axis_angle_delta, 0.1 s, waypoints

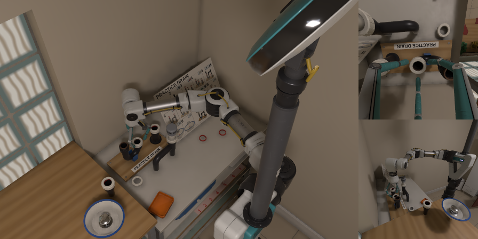R 709 -96 137, 0 0 -100, 54 84 0, 62, tips 0 -37 199, 32 18 200, -32 18 200. Base. Camera -142 495 1522, 44 -46 -77, -72 -69 0

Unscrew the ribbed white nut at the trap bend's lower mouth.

position: 0.0 0.0 -1.9; rotation: -0.30 -0.87 0.40 0.1; gripper: 6.1; thumb: 0.0 0.0 0.0; index: 0.0 0.0 0.0; middle: 0.1 0.0 -0.1
base: 0.0 -0.1 0.0
